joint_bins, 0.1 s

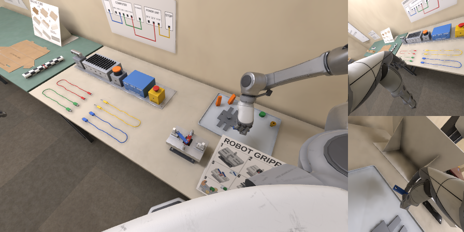R joints 67 80 -114 90 -54 66 30, 383 -445 104, 2 -2 -100, -87 49 -3, 0, tips 18 39 122, 19 64 123, 7 48 68, -11 47 60. L joints 2 79 8 144 62 -82 53, 473 398 373, 0 0 -100, -100 0 0, 104, tips 9 10 133, 25 -112 135, 6 -113 135, -11 -113 131. Torso joints 840. Base. Camera 124 -22 729, 56 -18 -81, -30 -95 0

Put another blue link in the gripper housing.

129 129 130 134 131 124 139 0 128 128 128 128 128 128 128 128 128 128 128 128 128 128 128 128 128 128 128 255 128 128 128 128 128 128 128 128 128 128 128 128 128 128 128 128
